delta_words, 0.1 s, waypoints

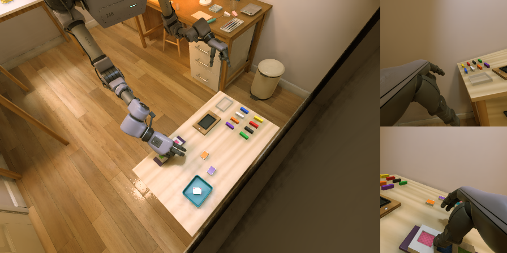R -96 724 329, 46 88 8, 69 -30 -66, 66, tips 8 2 124, 24 83 126, 5 83 126, -11 40 66, -27 38 59. L 131 664 796, 13 88 -46, -82 36 45, 71, tips 15 12 123, 26 -105 124, 5 -44 74, -11 -40 66, -27 -38 60. Base. Camera 776, -5 85 52, 100 6 0

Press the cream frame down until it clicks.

R left 26 up 52 away 2 tipaway 0 open 10t506498501i501509500m500509500r500500499l500500500 L near 1 tipaway 0t500500500i500500500m500500499r500500500l500500500 B500500500
